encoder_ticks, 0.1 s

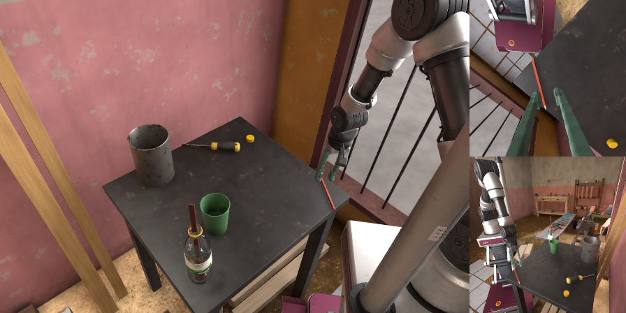R joints -28 41 1 125 -5 8 17, 419 205 83, 7 4 -100, -28 96 2, 28. Torso joints 242. Camera -353 386 881, 71 11 -70, 16 -99 1
1733,2511,2055,3475,1995,2140,2239,28,242

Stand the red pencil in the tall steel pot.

1723,2525,2017,3501,1984,2054,2228,28,242
